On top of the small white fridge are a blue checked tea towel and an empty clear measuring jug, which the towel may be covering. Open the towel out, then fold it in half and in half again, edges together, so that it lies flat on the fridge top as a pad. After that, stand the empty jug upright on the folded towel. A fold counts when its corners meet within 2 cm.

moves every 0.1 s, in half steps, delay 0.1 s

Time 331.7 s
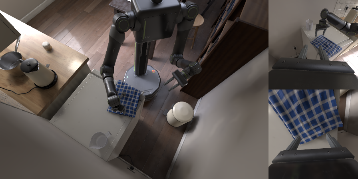C567 R477762322504600502586498449093e455728389 L558712346421543456451500587039e592737424

R516504500495482509500
hold
R504498503500498502503
hold
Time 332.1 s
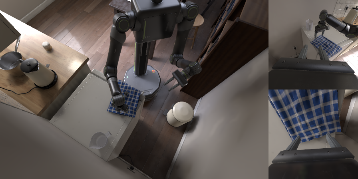C567 R479763322500600500590500457093e459729390 L558712346421543456451500587039e592737424

hold
hold
hold
hold
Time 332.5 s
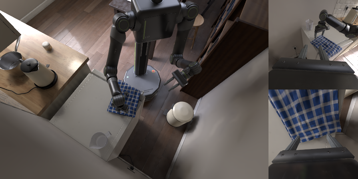C567 R479763322500600500590500457096e459729390 L558712346421543456451500587039e592737424

hold
R502514502
R502530502
R502532502
R502524502
